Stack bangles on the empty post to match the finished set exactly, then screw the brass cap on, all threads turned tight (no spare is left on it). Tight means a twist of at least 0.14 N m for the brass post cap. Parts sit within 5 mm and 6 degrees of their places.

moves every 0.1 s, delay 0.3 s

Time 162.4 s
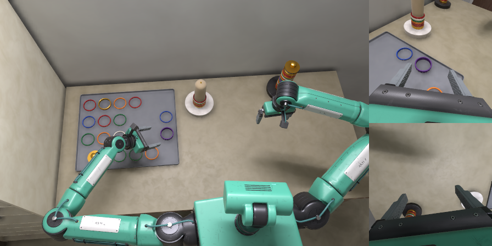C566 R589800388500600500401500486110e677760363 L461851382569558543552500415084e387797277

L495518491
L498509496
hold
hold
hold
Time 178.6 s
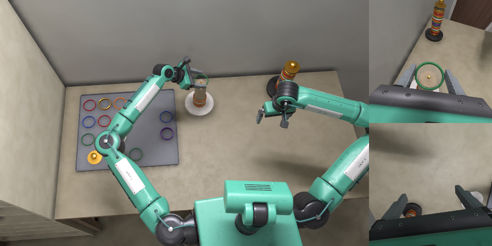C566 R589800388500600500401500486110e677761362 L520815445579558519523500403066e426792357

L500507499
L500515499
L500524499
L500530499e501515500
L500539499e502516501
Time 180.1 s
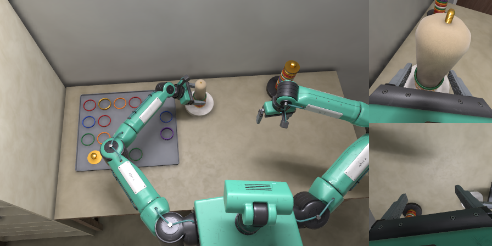C566 R589800388500600500401500486110e677760363 L520850445579558519524500403084e427810356

L493497497
L485496495
L474493492
L467491488e481495485
L459489483
L456487479500499500500
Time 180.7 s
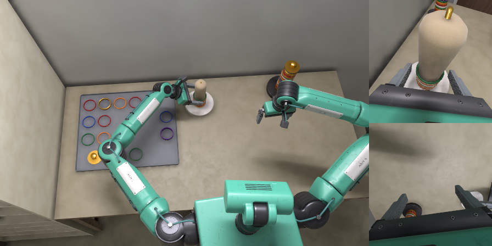C566 R589800389500600500401500486110e677760363 L514849444579558519524500403084e423810353

L458487473500497500500
L462488467500494500500
L466491462499492500500e467490455
L470496458499490500500e469489452
L475503456500489500500
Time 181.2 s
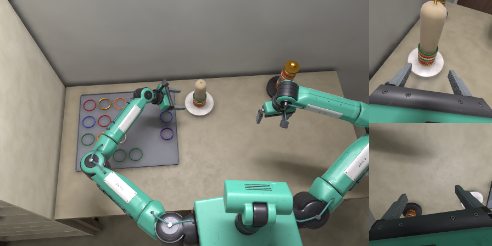C566 R589800389500600500401500486110e677760363 L492843431578558524529501404084e407806336

L480510456500488499500
L483520459500488499500
L485528463500490500500
L489534471499493500500
L492533481499495500500
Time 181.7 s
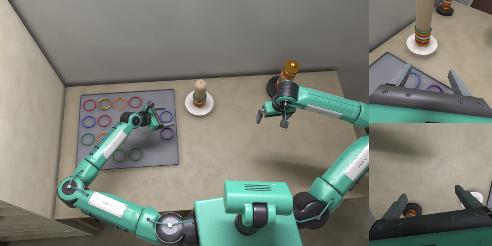C566 R589800388500600500401500486110e677761363 L479846409571558540549500413084e392803309

L495527489
L497518494
L499509497
hold
hold
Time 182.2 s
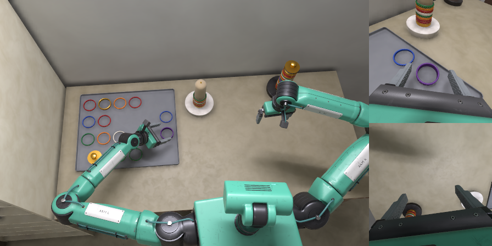C566 R589800389500600500401500486110e677761363 L475862400568558545555500417084e390805300

hold
hold
hold
L501499500
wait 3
L505503502
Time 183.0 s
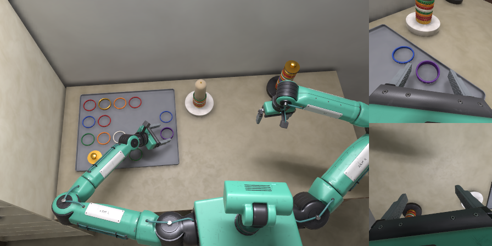C566 R589800388500600500401500486110e677761363 L475862400568558545555500417084e390806300

L509508506e504501515
L510514507e505504517
L508517507
L506517504
L502513501
L500508499
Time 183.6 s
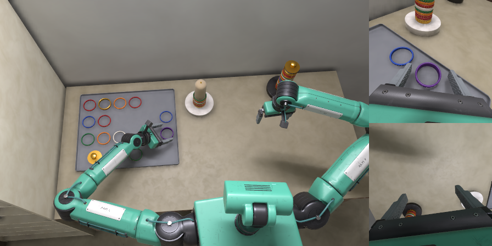C566 R589800389500600500401500486110e677761363 L478868403568558545555499417084e392808305

hold
hold
L501500499500500500472
hold
hold
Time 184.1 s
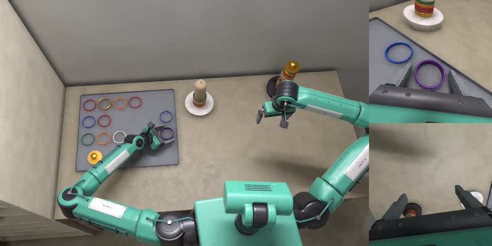C566 R589800388500600500401500486110e677760363 L479872403568558545555500417084e392810306

hold
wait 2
L500493499
L501484500
L503472502
L505463504
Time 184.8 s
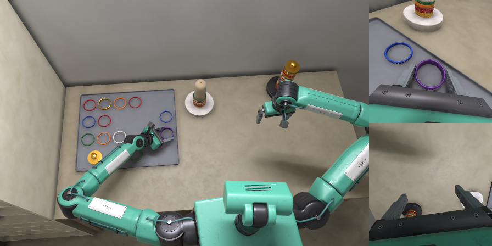C566 R589800388500600500401500486110e677760363 L479872403568558545555500417068e392809306

L509454508500502500500
L513451511500503500500
L518451515500505500500e506485522
L520453518501506500500
L522455521501507500500
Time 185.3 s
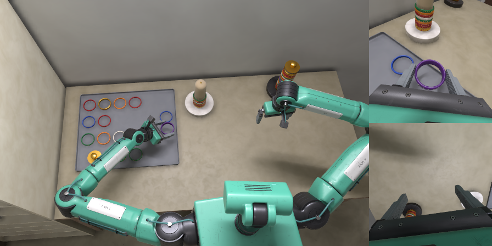C566 R589800388500600500401500486110e677760363 L482852407569558543554500416068e392803308

L523458523500507500500
L526459525500507500500
L527462525500508500500
L529465527501508500500e525489542
L530469529501508500500e529490543
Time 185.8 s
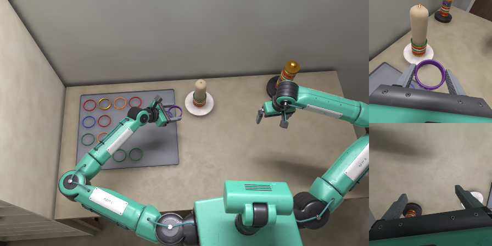C566 R589800388500600500401500486110e677760363 L492831417573558535544500410068e399797325

L532474532501508500500e534493544
Re498500501 L533480533500508500500e537495543
L532489531500506500500e537497538
L528497527501504500500
L520503520501502500500
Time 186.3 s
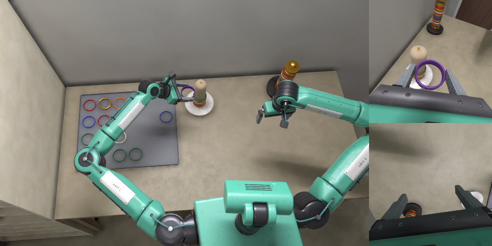C566 R589800388500600500401500486110e677760363 L510814435578558522528500404068e415792347

L512505512
L505504505
hold
hold
hold
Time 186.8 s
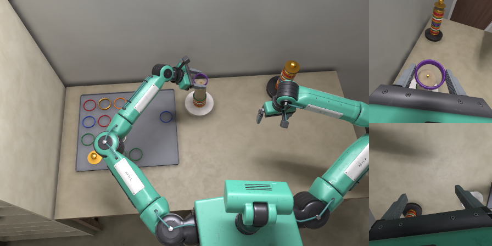C566 R589800389500600500401500486110e677760362 L520815445579558519523500403068e426793357

hold
hold
L499499498
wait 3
L500506499
L500514499
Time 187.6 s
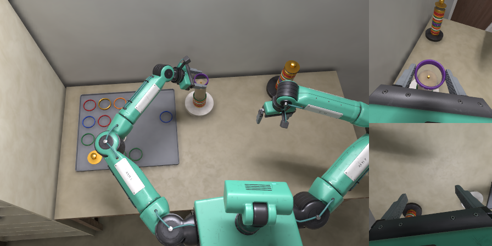C566 R589800388500600500401500486110e677760362 L520815445579558519524500403068e426793357

L500522500
L499528500
L500536499e501518499
L500542498e502519500
L500544498
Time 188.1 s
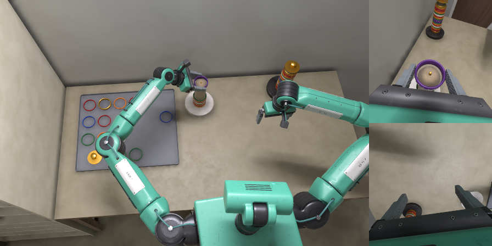C566 R589800389500600500401500486110e677760362 L520824445579558519524500403068e426798357

L499541499
L499530499
L500519499500500500517
L500509499
hold
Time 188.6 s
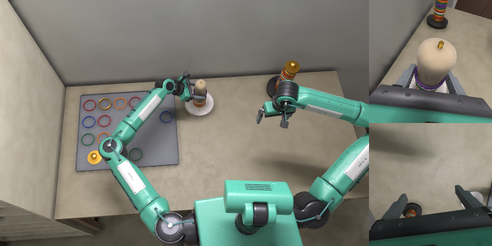C566 R589800389500600500401500486110e677760362 L520846445579558519524500403068e427809356

hold
hold
hold
L493497497
L484495494
L472493491
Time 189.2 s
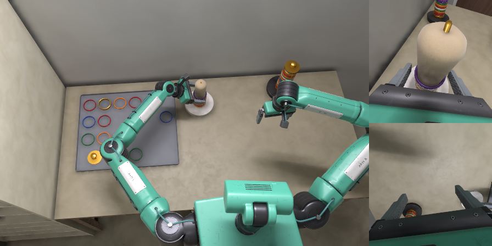C566 R589800388500600500401500486110e677760362 L520848445579558519524500403085e427810356

L464491487e479497482
L456490481e473493476
L454489476500499500500
L454489472500498500500
L456491468500497500500
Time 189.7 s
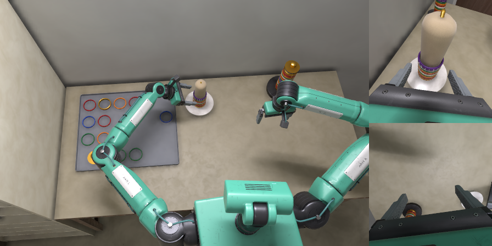C566 R589800389500600500401500486110e677760362 L504845440579558519524500403085e417808347

L458493465500496500500
L459494463500496500500
L461496461499495500500e475494454
L463499460499495499500e477491451
L464501459500494499500e480492449
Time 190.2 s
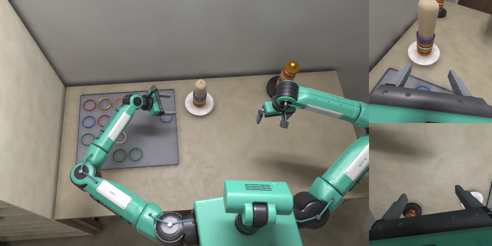C566 R589800388500600500401500486110e677760362 L480840423577558525530501405085e400806325

L464503459500494500500
L465506458500493500500
L466507459500493500500
L466511458499493500500
L468514459499493500500
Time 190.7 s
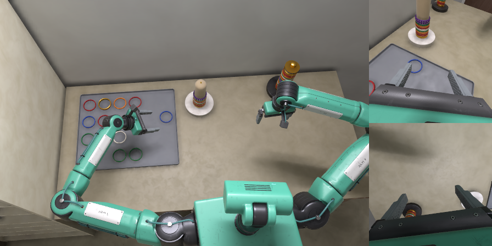C566 R589800388500600500401500486110e677760362 L459842399574558535543500410085e389802296

L469520460500494500500
L470524462500494500500
L474528469500495500500
L480530476500497500500
L487526484
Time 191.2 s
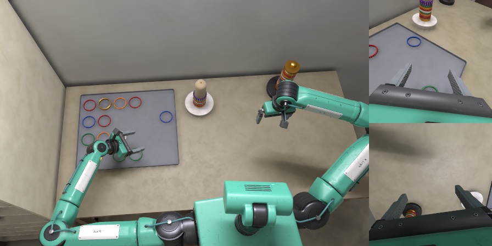C566 R589800388500600500401500486110e677760363 L443851380569558543553500415085e387796269

L493518491
L498508496
L500502498
L501499499500499501500
hold
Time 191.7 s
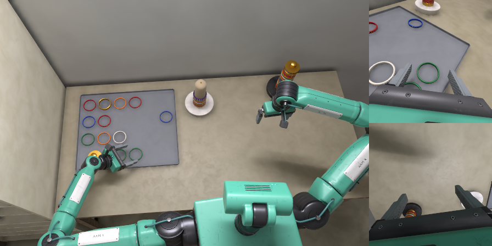C566 R589800389500600500401500486110e677760363 L437862373568558545555500416085e388794264

hold
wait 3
L502499500
hold
hold
hold
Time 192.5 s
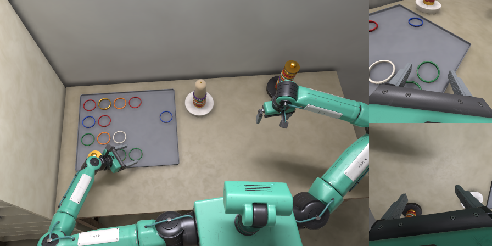C566 R589800388500600500401500486110e677760363 L437862373568558545556500417085e388794264

L505502503
L510507506
L512513508
L510517507500501500500
L507517504
L503514501
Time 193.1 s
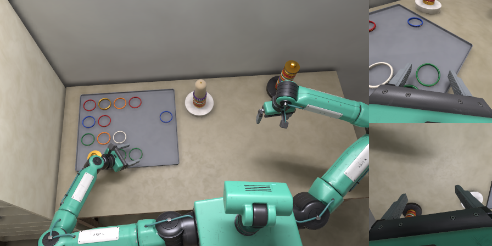C566 R589800388500600500401500486110e677760363 L440867376568558545555500417085e387796267

L501508499
hold
L500499499500500501472
hold
hold
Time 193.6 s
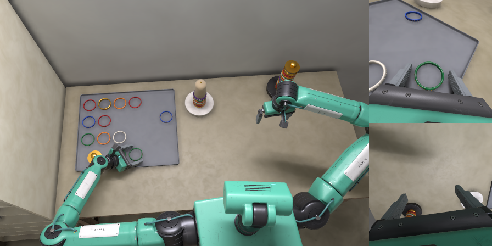C566 R589800388500600500401500486110e677760363 L442872376568558545555500416085e387798271

hold
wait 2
L501492500
L502484501
L505472503
L510462507500500499500
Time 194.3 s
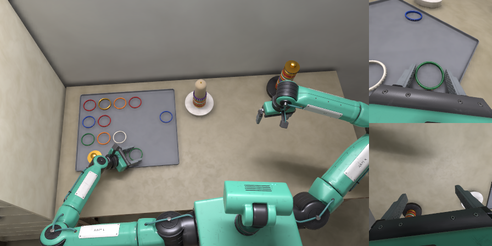C566 R589800388500600500401500486110e677760363 L441872376568558545555500416067e387798271

L516457513500501499500
L522456518500503500500
L527457522500504500500
L530459525500505500500e498504531
L532463526501505500500
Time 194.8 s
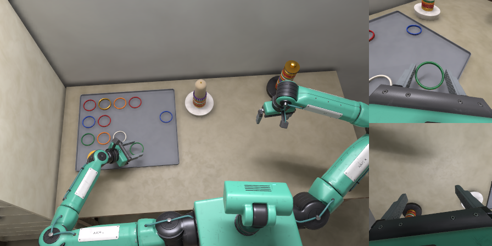C566 R589800388500600500401500486110e677760363 L448852382569558543553500415067e387797272

L533465527501505500500
L534468528500505499500
L535469529500506499500
L536472530501506500500
L537474530501506500500
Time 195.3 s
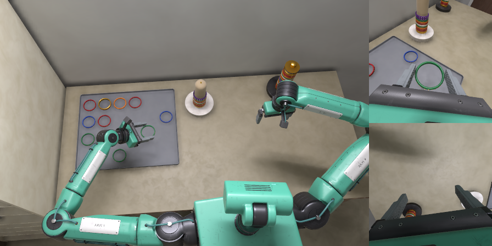C566 R589800388500600500401500486110e677760363 L462835395572558538546500411067e388799291

L537475530500505500500e516496551
L538477531500505500500e520492553
L539480532501506500500
L539482532501506500500
L539485533501505500500
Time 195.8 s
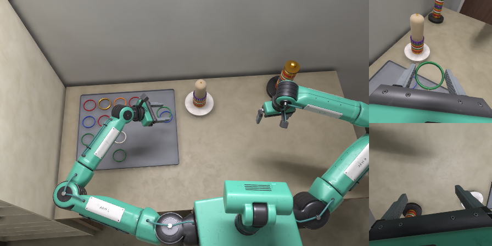C566 R589800389500600500401500486110e677760363 L481821412576558530537499407067e396798318

L540488533500504500500
Re498501501 L540491534500504500500e535494546
L539495533501503501500
L537499531501502501500
L532503527501501500500
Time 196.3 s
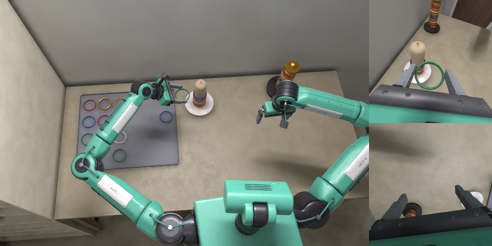C566 R589800389500600500401500486110e677760362 L503813430579558521527499404067e412796343

L522505519
L514505512
L506502505
L501500501500500500500
hold
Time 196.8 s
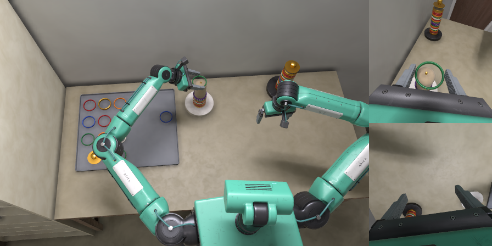C566 R589800389500600500401500486110e677760362 L520815445579558519523500403067e426796357

hold
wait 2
L500499498
L499499497
hold
hold
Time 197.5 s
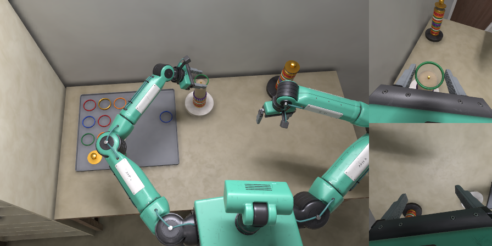C566 R589800389500600500401500486110e677760362 L520815445579558519523500403067e427796357

hold
L500505500
L499513500
L499520499
L499525499e501512500
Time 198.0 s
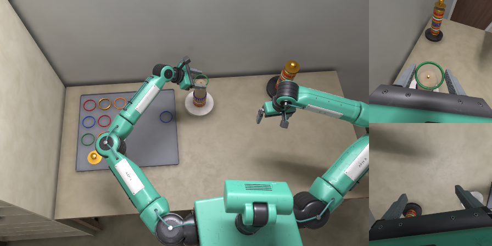C566 R589800388500600500401500486110e677760362 L520816445579558519523500403067e427796357

L500531499e501514499
L500536499e503518501
L499538499e503520500
L499535499
L500526499
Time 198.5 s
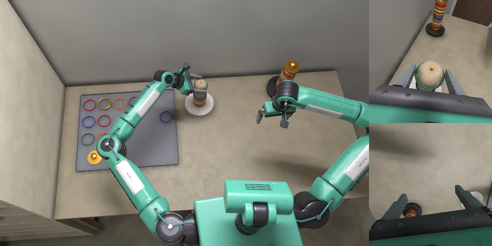C566 R589800388500600500401500486110e677760362 L520831445579558519523500403067e426803357

L500517498500500500517
L500508498
hold
hold
hold
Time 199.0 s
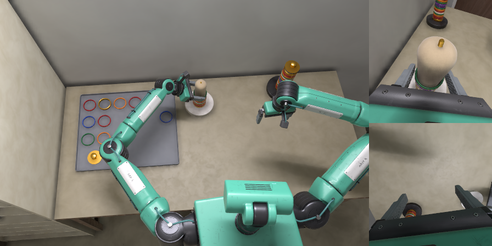C566 R589800388500600500401500486110e677760362 L520844445579558519523500403084e427810356

hold
L493497498
L485495496
L474494493
L465492491
L455491491e479494482
L450490491500499500500e478494480
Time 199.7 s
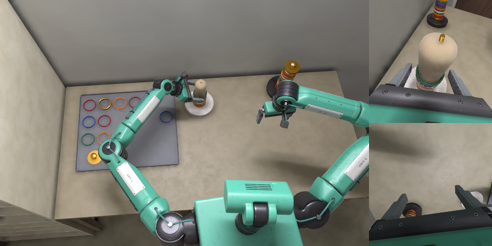C566 R589800389500600500401500486110e677760362 L514842444579558519523500403084e423810353

L449491493500498500500e480498479
L448492495500497500500e482499479
L446494497500495500500e483497480
L447496498500493500500
L447499499500493500500
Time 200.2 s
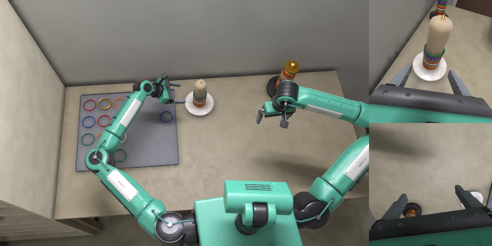C566 R589800388500600500401500486110e677760362 L490838440579558521526500403084e411808342

L446501500500492500500
L446503501500491500500
L447505501500491500500e492500489
L448508502500491500500e494500491
L448511503500490501500e495501491
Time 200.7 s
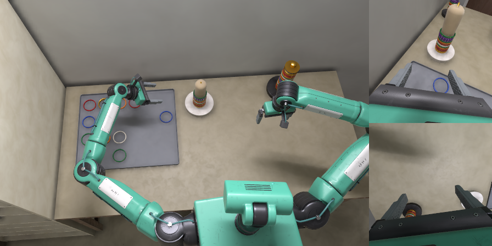C566 R589800388500600500401500486110e677760362 L461838440575558531538500408084e404808331

L449515503500490501500e497505494
L450518502500490500500e498506495
L453523502500491500500
L456527502500491500500
L465530501500493501500
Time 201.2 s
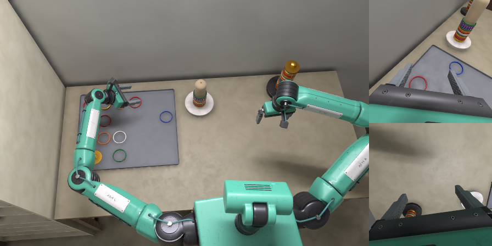C566 R589800388500600500401500486110e677760362 L433844442569558543553500415084e400809325

L474529500500496501500
L484524500500498500500
L491516500
L496507499
hold
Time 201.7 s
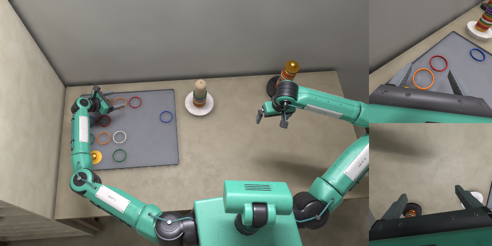C566 R589800388500600500401500486110e677760362 L414859443563558551563499422084e402815326

L501499499
hold
hold
hold
L502498499
L502498500
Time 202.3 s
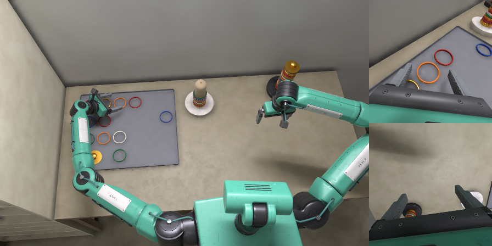C566 R589800388500600500401500486110e677760362 L412863444563558551563499423084e403816327

L502498500
hold
hold
hold
L504503502
L508508506
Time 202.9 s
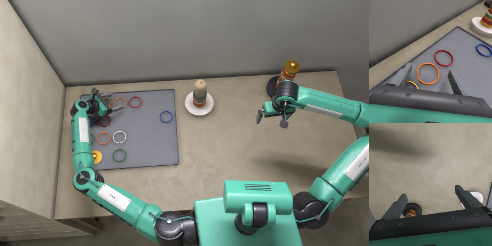C566 R589800388500600500401500486110e677760362 L412863444563558551563499423084e403816327

L510513507
L508516506
L506516503
L502514501
L501507499
L501501499
